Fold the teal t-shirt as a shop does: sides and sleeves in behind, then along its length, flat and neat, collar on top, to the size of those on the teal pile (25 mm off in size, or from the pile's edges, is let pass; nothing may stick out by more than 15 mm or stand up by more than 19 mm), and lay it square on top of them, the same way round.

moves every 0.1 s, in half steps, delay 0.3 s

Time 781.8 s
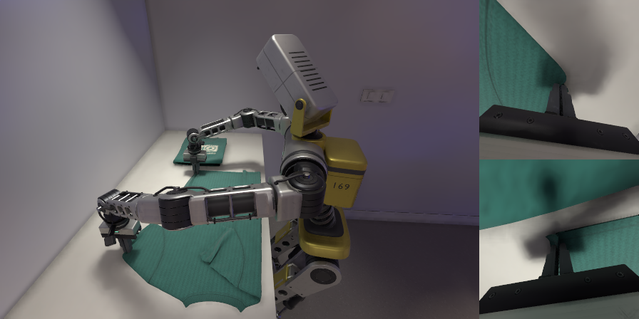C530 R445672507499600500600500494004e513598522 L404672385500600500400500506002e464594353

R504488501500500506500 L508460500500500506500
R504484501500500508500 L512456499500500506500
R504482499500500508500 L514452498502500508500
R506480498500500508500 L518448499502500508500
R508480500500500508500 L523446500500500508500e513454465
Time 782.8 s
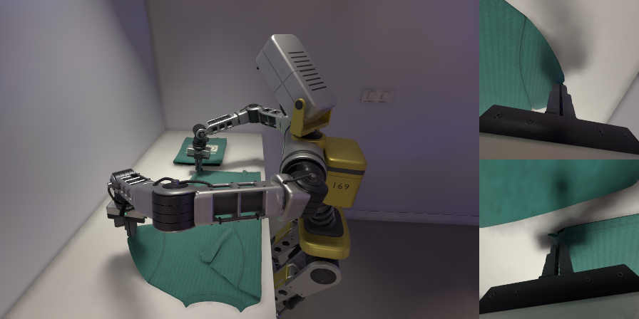C530 R448664506485599502599515494004e522594529 L415648384485599501401485506002e470576334

R516484500501500512500 L551454496501500510500e527470463
R516484500501500512500 L551458496501500510500e530470465
R518486499501500510500 L553462497501500510500
R518488499501500510500 L555470497499500511500
R518490499501500510500 L553474496501500510500
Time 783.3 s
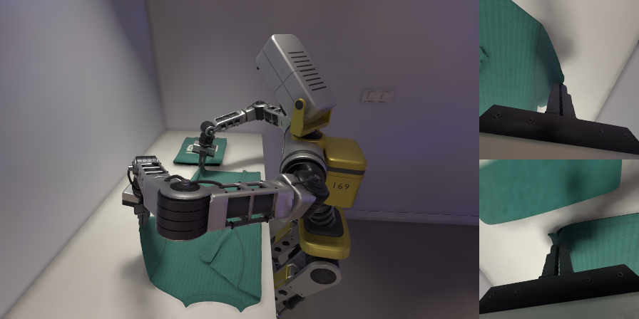C530 R453659506475597502597525494004e530593535 L428635384475597502403475506002e477567323

R518492499500500508500 L549480497500500508500
R516494498500500508500 L547484497500500506500
R514496498500498508500 L543490498500500506500
R513496501500500506500 L539492497500500506500
R510498499499500504500 L531494500502502506500e512492490
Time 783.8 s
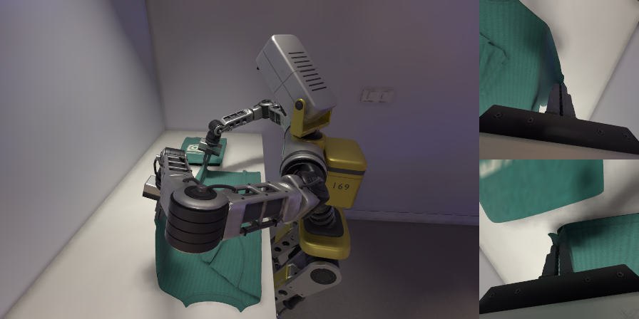C530 R458657506467594503594533494004e538592538 L442629383466594502406466506002e483565315

R508498500499500504500 L525496499501500504500
L514500498
R502500501501500502500
hold
hold
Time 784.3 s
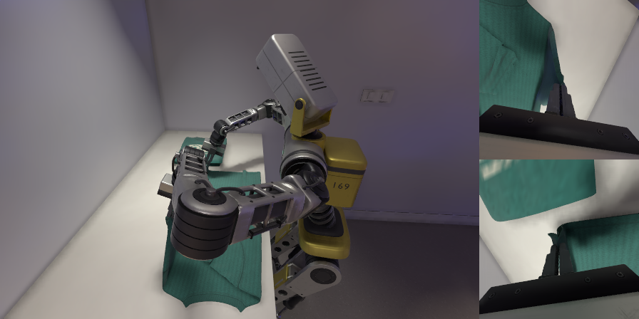C530 R460656506463593502593537494004e542592539 L449628382463593502407463506002e486563312

hold
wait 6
R498500501 L498500501
R496500501 L496500501 B498500500
R492500502 L492500502 B496500500
R490500503 L490498503 B495500500
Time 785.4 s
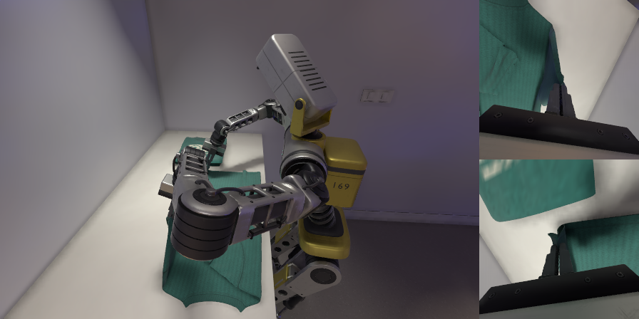C530 R460656506463593502593537495004e542592539 L448628382463593502407463506002e486563312

R486500502 L488500503 B493500500
R482502503 L485500504 B492500500
R480500503 L480500503 B490500500
R479500506 L478500504 B489500500
R477500507 L476500505 B487500500
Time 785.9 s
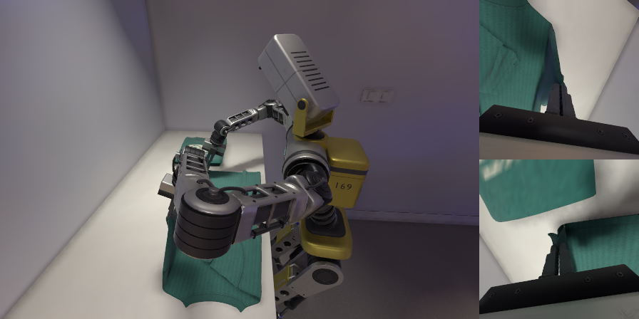C530 R459656506463593502593537495004e543592538 L448628382463593502407463506002e488563313

R474498505 L475498507 B486500500
R473498506 L471500508 B486500500
R471500506 L469500507501500502500 B485500500
R469500509 L469500507 B484500500
R469500507 L469498507 B484500500
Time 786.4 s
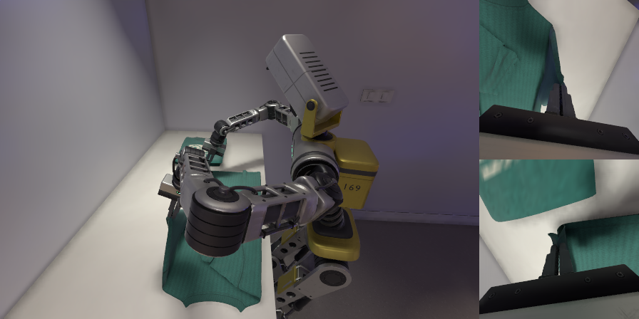C530 R460656506463593502593537495004e544593534 L449628382463593502407463506002e492564314

R467498507 L469498507 B484500500
R467500507 L467502507 B483500500
R469500507 L469500507e491494519 B483500500
R469500509e478496488 L471498508 B484500500
R469500507 L469498509 B485500500
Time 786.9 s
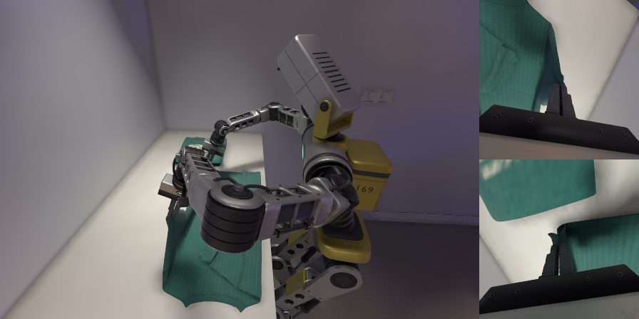C530 R459656506463593502593537495004e547593529 L448628382463593502407463506002e498564316

R471500506 L471502506 B485500499
R475500507 L473500506 B486500499
R475500507 L474500505 B487500500
R477500507 L477500507 B488500500
R478500504 L478500504 B489500500
